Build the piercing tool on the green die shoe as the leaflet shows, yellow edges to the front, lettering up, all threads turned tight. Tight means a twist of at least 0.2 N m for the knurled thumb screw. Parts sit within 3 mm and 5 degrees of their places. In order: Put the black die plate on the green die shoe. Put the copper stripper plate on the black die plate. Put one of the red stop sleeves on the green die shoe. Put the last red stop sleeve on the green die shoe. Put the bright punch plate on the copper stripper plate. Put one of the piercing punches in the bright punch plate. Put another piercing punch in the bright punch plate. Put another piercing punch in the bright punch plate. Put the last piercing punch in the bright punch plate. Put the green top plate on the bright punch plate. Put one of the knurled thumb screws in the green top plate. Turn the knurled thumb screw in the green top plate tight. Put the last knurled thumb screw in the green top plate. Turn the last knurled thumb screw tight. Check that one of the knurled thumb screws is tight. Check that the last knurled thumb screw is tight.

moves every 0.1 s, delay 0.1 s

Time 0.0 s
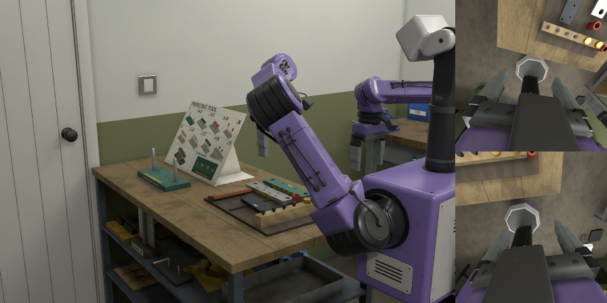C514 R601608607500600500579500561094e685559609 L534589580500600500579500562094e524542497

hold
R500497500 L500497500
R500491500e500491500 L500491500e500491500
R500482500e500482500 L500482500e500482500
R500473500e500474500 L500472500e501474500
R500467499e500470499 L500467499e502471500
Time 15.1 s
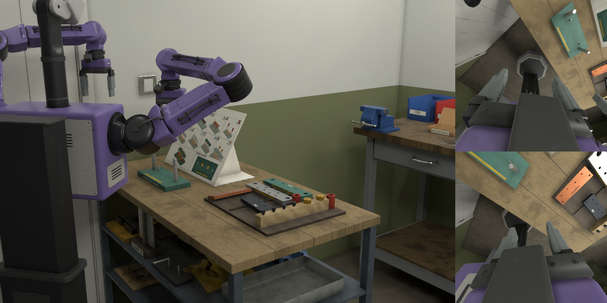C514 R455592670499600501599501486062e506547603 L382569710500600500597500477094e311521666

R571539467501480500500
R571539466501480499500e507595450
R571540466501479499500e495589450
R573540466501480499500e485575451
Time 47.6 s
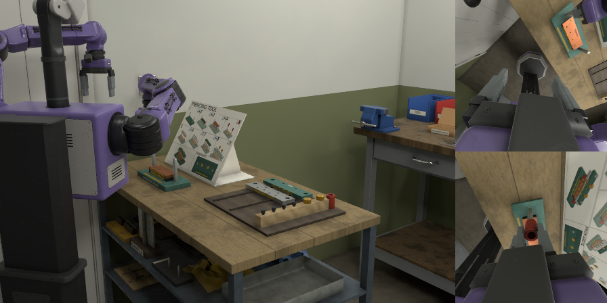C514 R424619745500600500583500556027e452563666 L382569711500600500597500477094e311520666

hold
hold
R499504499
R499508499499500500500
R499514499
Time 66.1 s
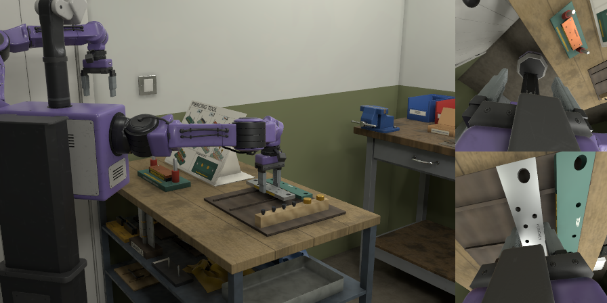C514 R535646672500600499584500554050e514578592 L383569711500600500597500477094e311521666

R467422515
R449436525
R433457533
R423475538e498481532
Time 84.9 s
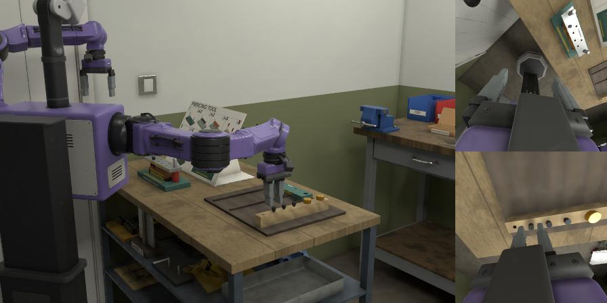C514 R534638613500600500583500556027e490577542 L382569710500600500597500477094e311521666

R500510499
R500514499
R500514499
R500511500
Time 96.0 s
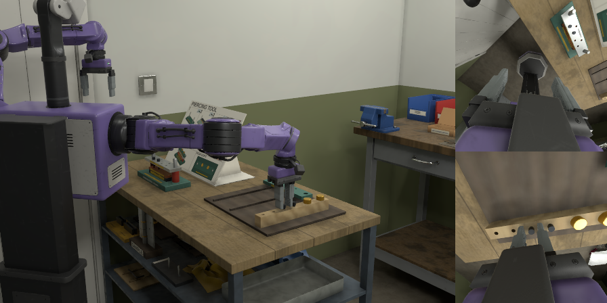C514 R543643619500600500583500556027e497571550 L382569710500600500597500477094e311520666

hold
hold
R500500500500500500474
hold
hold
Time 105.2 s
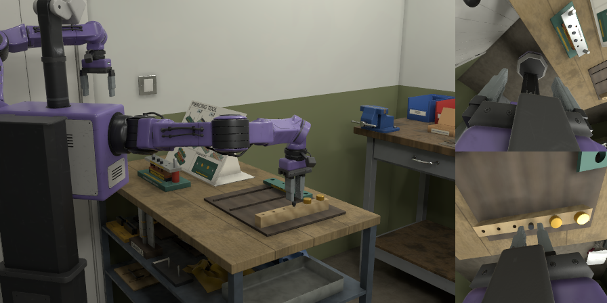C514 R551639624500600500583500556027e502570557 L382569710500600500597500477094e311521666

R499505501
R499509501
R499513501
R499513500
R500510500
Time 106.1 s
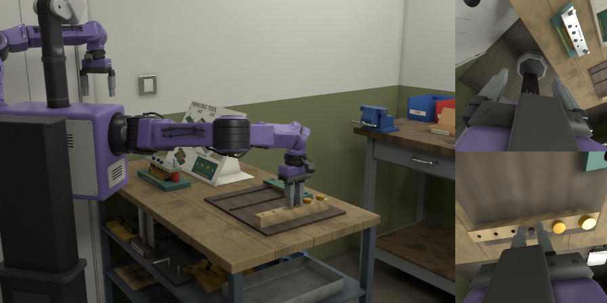C514 R551643624500600500583500556027e503571558 L382569710500600500597500477094e311521666

R499500500500500500474
hold
hold
R500500500
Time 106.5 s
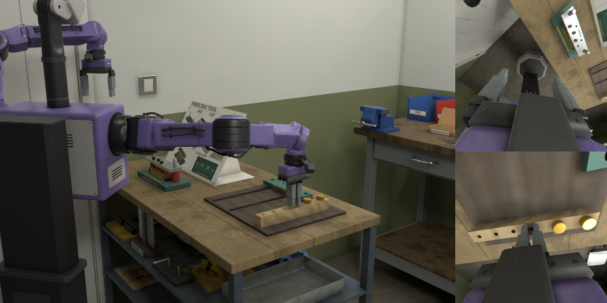C514 R551644624500600500583500556012e503571558 L382569710500600500597500477094e311521666

R500498500
R500488500
R500474500
R499454501
R496438503
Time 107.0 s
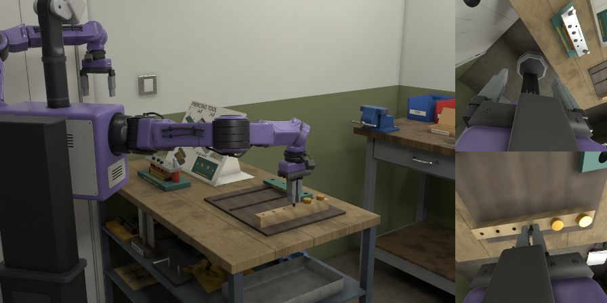C514 R551639624500600500583500556012e502571557 L382569710500600500597500477094e311521666

R485430511e497485500
R472432522
R456448535
R444466545
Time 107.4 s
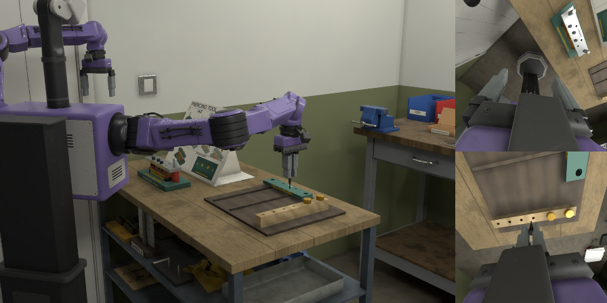C514 R546619628500600500583500555012e501567557 L382569710500600500597500477094e311521666

R436483551
R432493554
R430498555e520514533
R429500556e523524541
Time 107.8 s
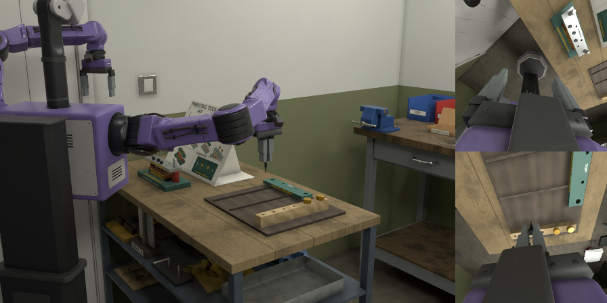C514 R527612643500600500583500556012e504565562 L382569710500600500597500477094e311521666

R429500556e525532552
R430500556e522533560
R430499556e518531568
R430499556e513527574
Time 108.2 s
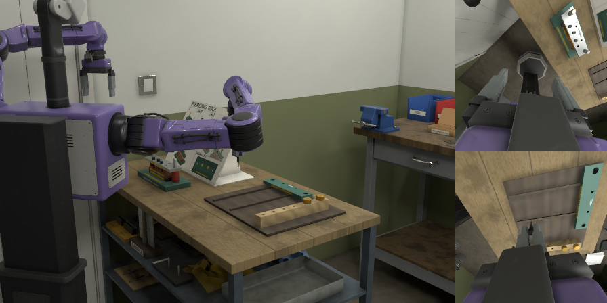C514 R505612661500600499583500556012e511573576 L382569710500600500597500477094e311521666

R430499556e506523579
R430499556
R430499556
R430499555
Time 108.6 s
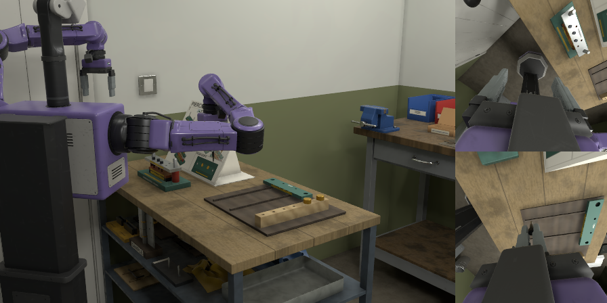C514 R484612678500600499583501556012e514581601 L382569710500600500597500477094e311520666

R430499555e476505579
R430499555e468503578
R430500555e461502575
R431502554e456501569
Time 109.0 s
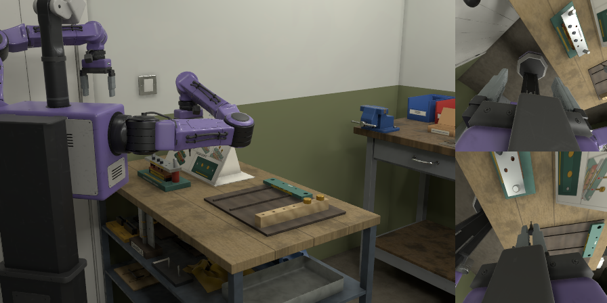C514 R462612695500600499583500556012e507583626 L382569710500600500597500477094e311520666

R439513548e457506557
R449525540e462517542
R466533527
R481535515
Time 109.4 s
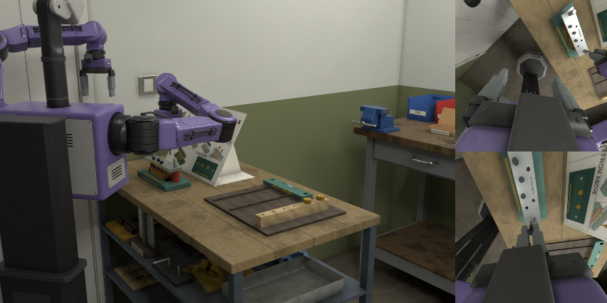C514 R443616710501600499583500556012e494584646 L382569711500600500597500477094e311520666

R493526506
hold
hold
hold
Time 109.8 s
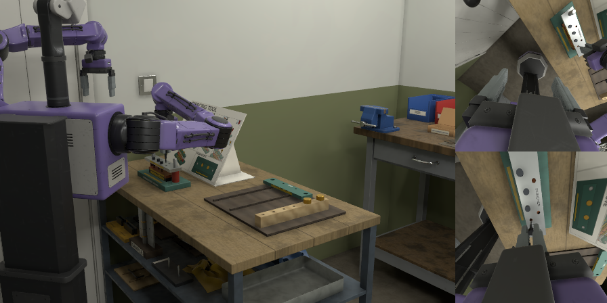C514 R440624712500600500583500556012e490590649 L382569710500600500597500477094e311520666

hold
hold
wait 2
R500504499
R500509499501500501500
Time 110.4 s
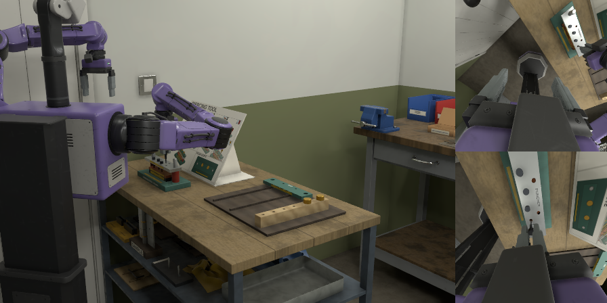C514 R440624712500600500583500556012e490590649 L382569710500600500597500477094e311520666

R500513499
R501515499
R501516499e500513497
R500516499e499512498
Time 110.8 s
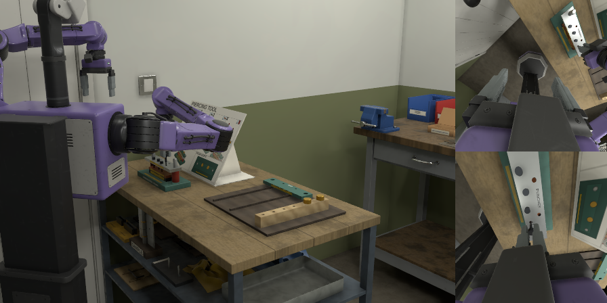C514 R440627712499600500583500556012e491593648 L382569710500600500597500477094e311520666

R499516500e498513498
R499515500
R500515500
R500514500
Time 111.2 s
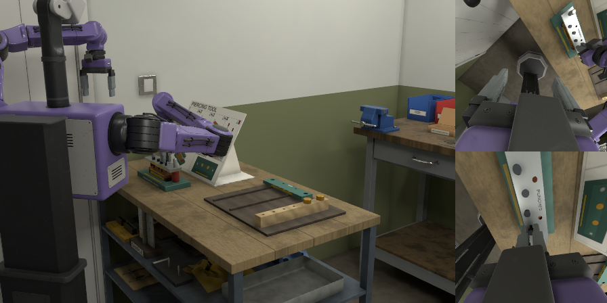C514 R440632712499600500583501556012e490597647 L382569710500600500597500477094e311520666

R500510500
R500506500
hold
hold
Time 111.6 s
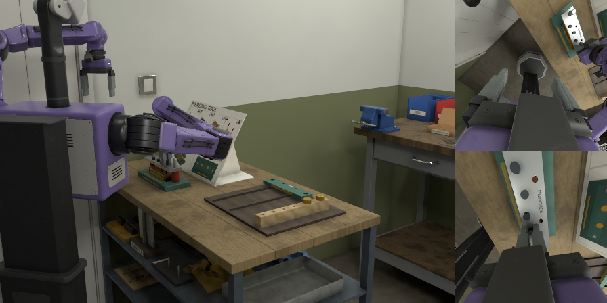C514 R440636712499600501583500556012e490599646 L382569710500600500597500477094e311520666

hold
R500500499500500500540
R500500499500500500540
R500500500500500500540
R500500500500500500515
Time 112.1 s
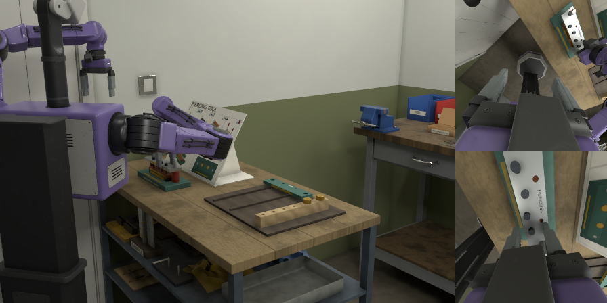C514 R440636712499600501583500556057e490599646 L382569710500600500597500477094e311520666

hold
hold
R500498500
R500488500
R503476500e502487503
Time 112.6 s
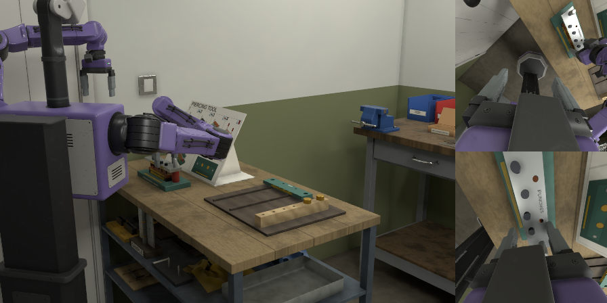C514 R440636712499600501583500556062e490598646 L382569710500600500597500477094e311520666

R514465497e508482498
R528463492
R549473486
R568486481e532492463
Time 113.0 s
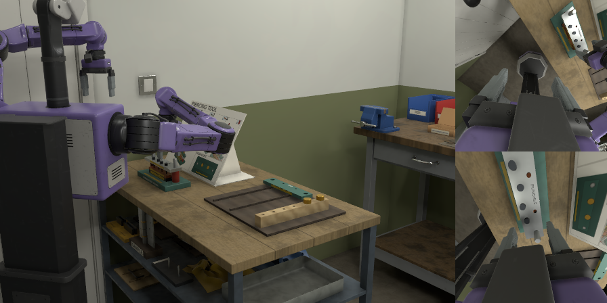C514 R445626711499600501583500556062e492594646 L382569711500600500597500477094e311521666

R580498478499501500500e534500453
R586503476e533498448
R588506476e529494449
R588506476e525493449
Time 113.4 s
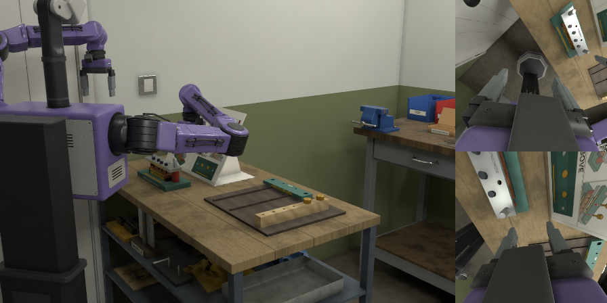C514 R469625705499600501583501555062e503592633 L382569710500600500597500477094e311521666

R588505476e520491454
R588506475e516490457
R588506475500501499500
R588506475
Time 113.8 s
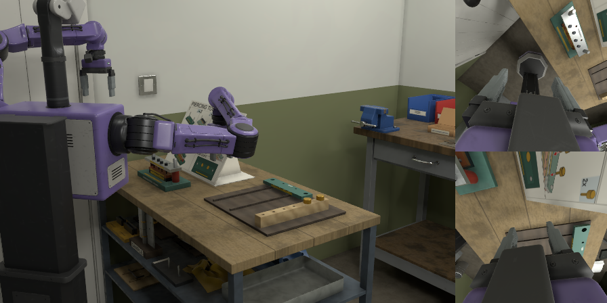C514 R497627697498600500583501555062e510590618 L382569710500600500597500477094e311521666

R588506475
R588506476
R588506476
R586510476500501499500
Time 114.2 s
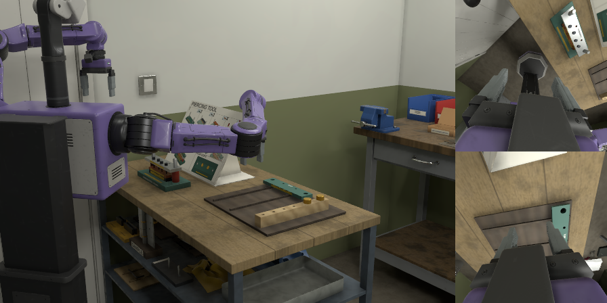C514 R524629690499600500584501554062e513587608 L382569710500600500597500477094e311520666

R578523478
R565536481
R545543487
R526541493
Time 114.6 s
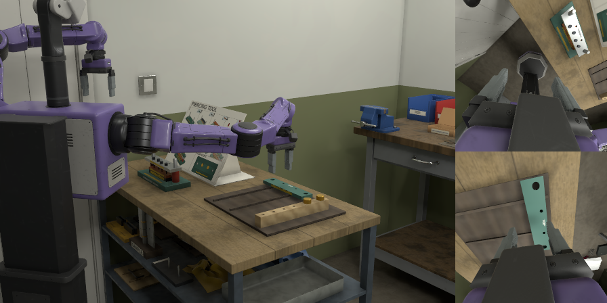C514 R548636683499600500584501554062e513586607 L382569710500600500597500477094e311520666

R511529497
hold
R500506500500500499500
hold
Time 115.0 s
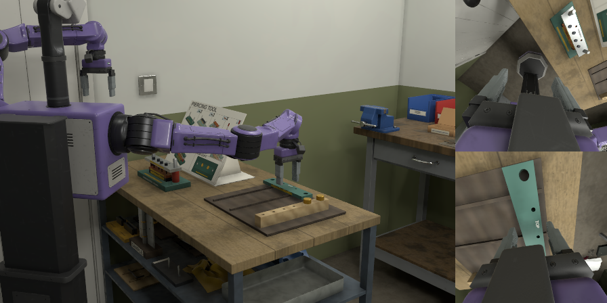C514 R552645682499600500584500554062e512589608 L382569710500600500597500477094e311520666

hold
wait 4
R499500501
hold
hold
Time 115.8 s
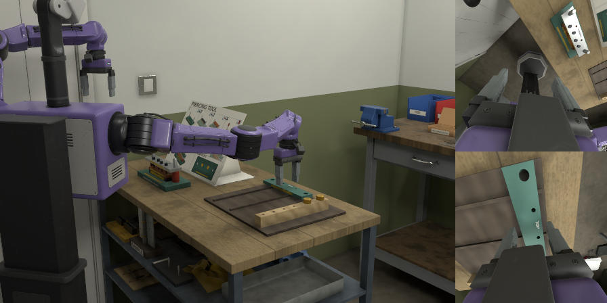C514 R552645682500600500584500554062e512589608 L382569710500600500597500477094e311520666

hold
hold
R500505500500500500497
R499511500e499507500
R499517500
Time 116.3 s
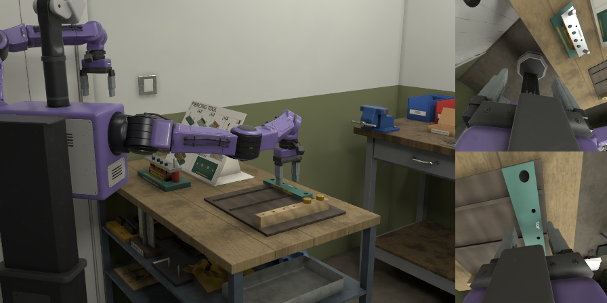C514 R552645683500600500584500554062e512589609 L382569710500600500597500477094e311520666

R500518500
R500513500
hold
hold
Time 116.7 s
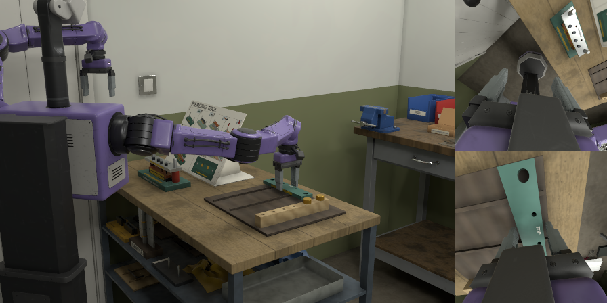C514 R552650683500600500584500554059e512591609 L382569710500600500597500477094e311520666

hold
hold
R500500500500500500460
R500500500500500500460
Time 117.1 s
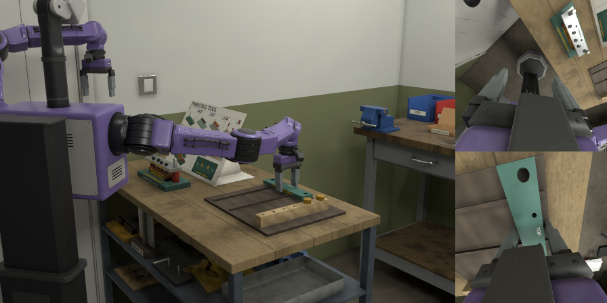C514 R552651683500600500584500554059e512591609 L382569710500600500597500477094e311520666

R500500500500500500460
R500500500500500500490
R500493500500500500490
R500482500500500500490
R498462500
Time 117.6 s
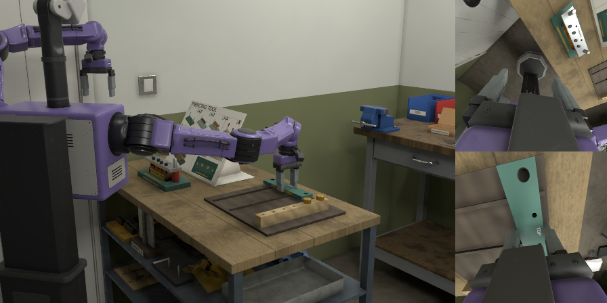C514 R552651683500600500584500554050e512591609 L382569710500600500597500477094e311521666

R494438500
R481422500
R464420500
R444435501e503485485
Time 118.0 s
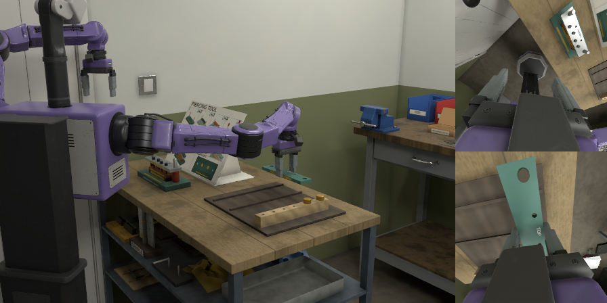C514 R550634683500600500584500554050e513587608 L383569711500600500597500477094e311521666

R428457502e502492482
R416475502500499500500
R410487503
R407492505
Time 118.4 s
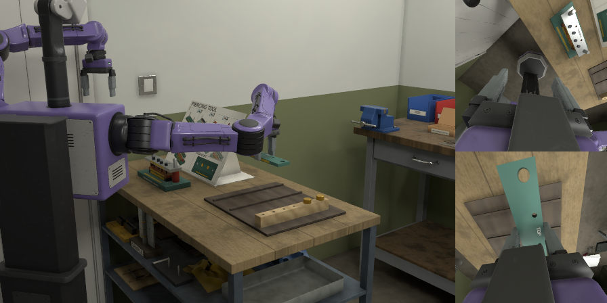C514 R528622683500600500584500554050e514583603 L382569711500600500597500477094e311520666

R407494511500499501500
R409495520e496506529
R412496530
R415496538
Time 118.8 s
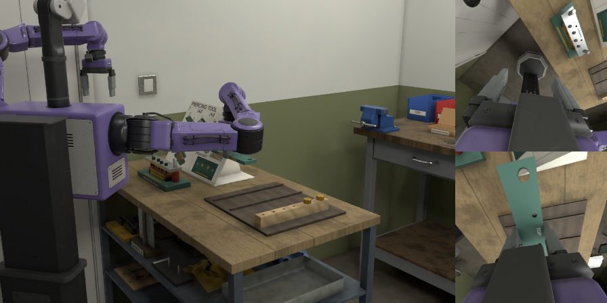C514 R501621687500600500584500554050e513583605 L382569710500600500597500477094e311520666

R417496543
R418495546501499500500e475506567
R419495547e468504569
R419495547
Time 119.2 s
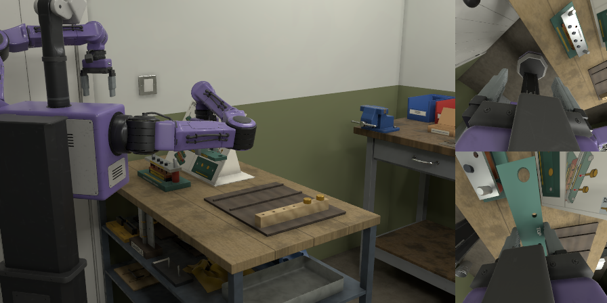C514 R475621701500600499584500554050e509585623 L382569711500600500597500477094e311520666

R419495548501499501500
R421496547e451497561
R424496545e447497556
R435500537501499500500e451500545
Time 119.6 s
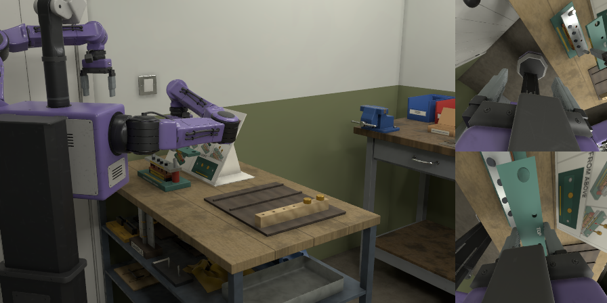C514 R451621716500600499584501555050e496585644 L382569711500600500597500477094e311520666

R452507527
R470511515
R486508507
hold
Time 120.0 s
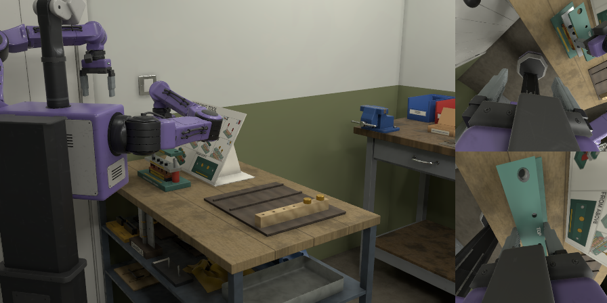C514 R437624724500600499583500555050e483586656 L382569711500600500597500477094e311521666

hold
hold
hold
hold
R499496499
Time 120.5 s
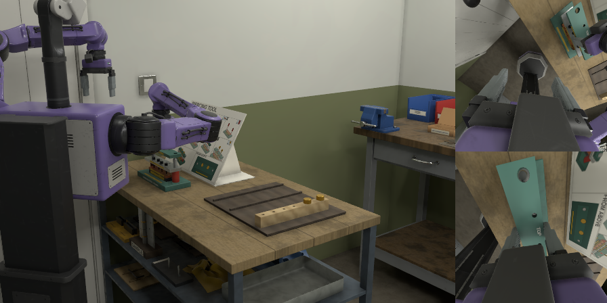C514 R436625725500600500583500555050e482587656 L382569711500600500597500477094e311521666

hold
R499495498
hold
hold
hold
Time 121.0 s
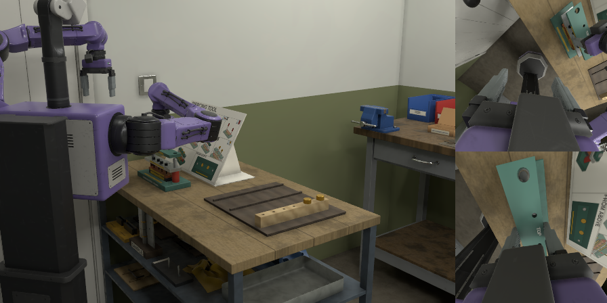C514 R435625724500600500583500556050e482586656 L382569711500600500597500477094e311521666

hold
R499501499
R498506499
R498510498
R499512498
R500514499e500511498
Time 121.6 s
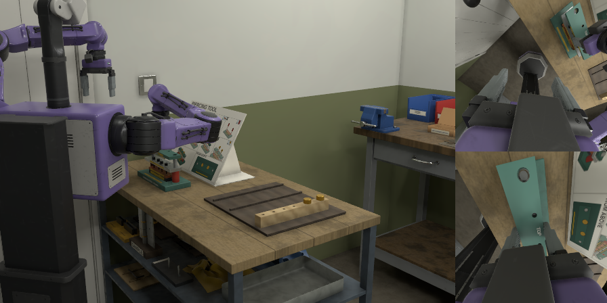C514 R435627724500600500583500555050e482588656 L382569711500600500597500477094e311521666

R500516499
R499511499
R499505499
hold
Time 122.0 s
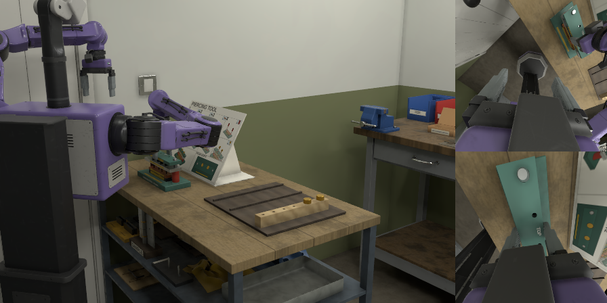C514 R435633724499600500583501555050e482591656 L382569711500600500597500477094e311521666

hold
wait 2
R500500499500500500510
hold
hold
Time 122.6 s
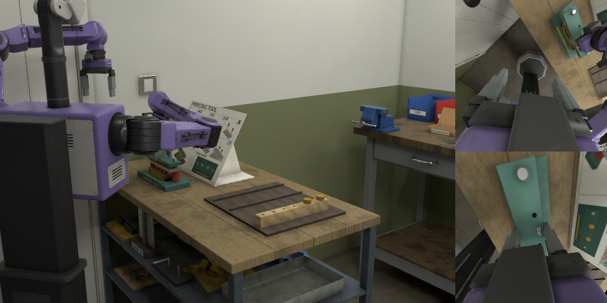C514 R435633724500600500583500556058e482591656 L382569711500600500597500477094e311521666

hold
R500499500
R500488500
R502476498500499500500
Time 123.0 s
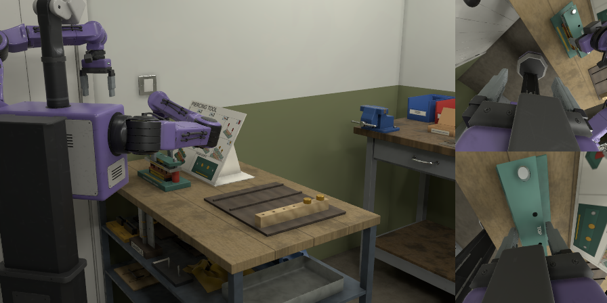C514 R435633724500600500583500556060e482591655 L382569710500600500597500477094e311521666

R511469491500497500500e511486494
R524471482500493500500
R541481470500488500500
R556492459500484500500e545503458
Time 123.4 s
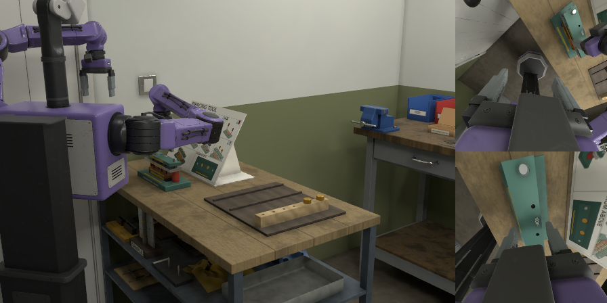C514 R436627723500600500582500557060e484587654 L382569710500600500597500477094e311521666

R566499451500481500500e550508445
R570502447499479500500e548509438
R572503446499478500500e543506434
R572503446499478499500e538504429
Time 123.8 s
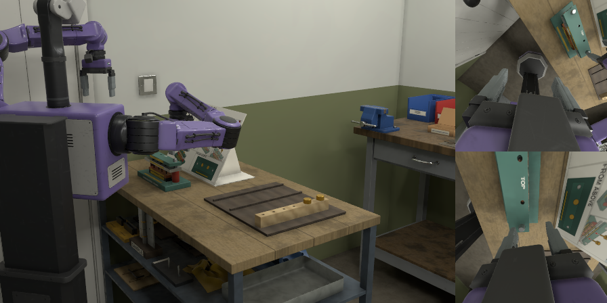C514 R453623711499600501572500570060e499589639 L382569710500600500597500477094e311521666

R572504446499479499500
R572504446499479499500
R573504446499479499500
R572504445499478499500
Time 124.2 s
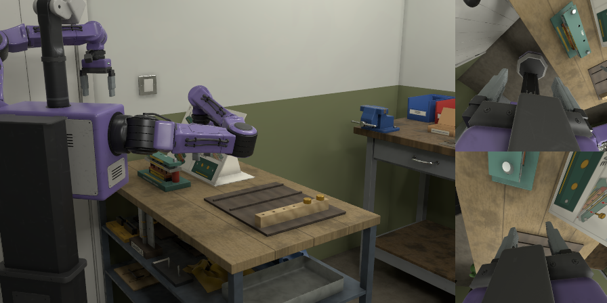C514 R475624695499600501554500584060e510589617 L382569710500600500597500477094e311520666

R572503445499478499500
R572503446499478499500
R572503446499479500500
R572503446500479500500
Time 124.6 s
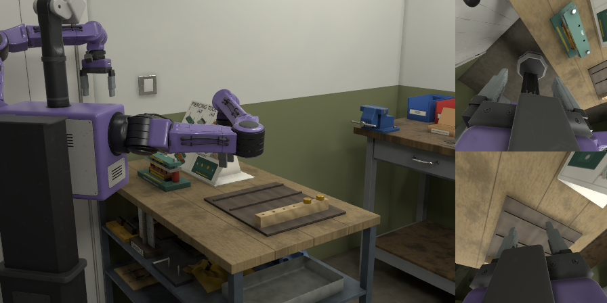C514 R501626676500600500530500595060e514582594 L382569710500600500597500477094e311520666

R572502446500479500500
R572502447500478499500
R571502447500478499500
R571503447500478499500
